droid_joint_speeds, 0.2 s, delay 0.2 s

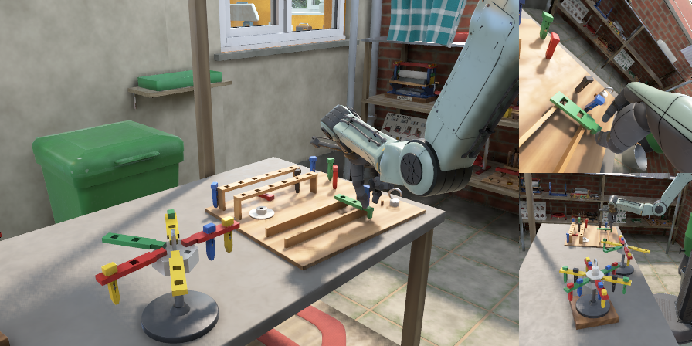R joints 4 20 76 -38 -91 67, 613 -159 71, -14 -4 -99, 24 -97 0, 11, tips 19 35 148, 21 77 150, 8 52 90, -13 49 80. Torso joints 777. Base. Camera -337 587 582, 86 -38 -34, -41 -91 -2

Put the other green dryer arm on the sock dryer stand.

[0.00, 0.01, -0.14, 0.00, 0.10, 0.08, 0.95, -0.001, 0.017, 0.000, 0.000, -0.012, -0.002, 0.000, 0.000, 0.000, 0.000, 0.000, 0.000, 0.000, 0.000, 0.000, 0.00]
